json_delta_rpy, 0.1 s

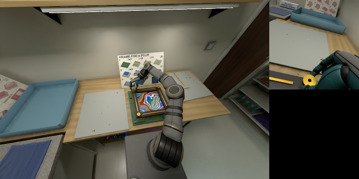R 520 80 77, -47 14 -87, 28 96 0, 10, tips 14 24 105, 14 55 105, 5 38 52. Base. Head -9 49. Camera 18 147 654, 65 -10 -75, -15 -99 0

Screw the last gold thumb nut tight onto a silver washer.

{"arm": {"grip": 0.00}}
